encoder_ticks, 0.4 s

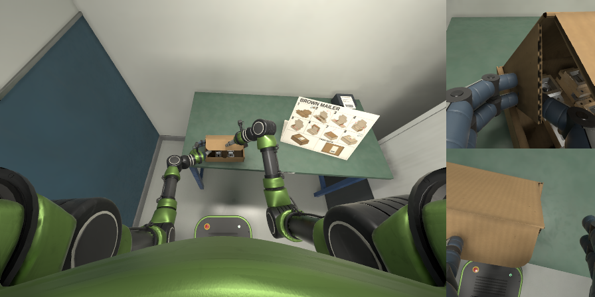R joints -9 3 108 37 -94 82, 536 -91 194, 39 1 -92, 27 -96 10, 126, tips 0 -74 146, 12 74 147, -12 74 147. L joints 4 -6 81 78 -64 6, 567 100 105, 86 -34 -38, -37 -93 0, 0, tips 0 6 142, 12 -11 144, -12 -9 144. Torso joints 770. Base. Head 0 62. Camera 97 1 937, 47 0 -88, 0 -100 0
1950,2082,3278,2468,976,2985,126,0,-74,146,12,74,147,-12,74,147,2089,1980,2972,2932,1315,2120,0,0,6,142,12,-11,144,-12,-9,144,770,0,0,2048,2048,2753

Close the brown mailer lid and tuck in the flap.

1947,2069,3279,2456,996,2994,126,0,-72,147,12,74,147,-12,74,147,2091,1981,2973,2929,1308,2123,0,0,4,140,12,-9,144,-12,-7,143,770,0,0,2048,2048,2753
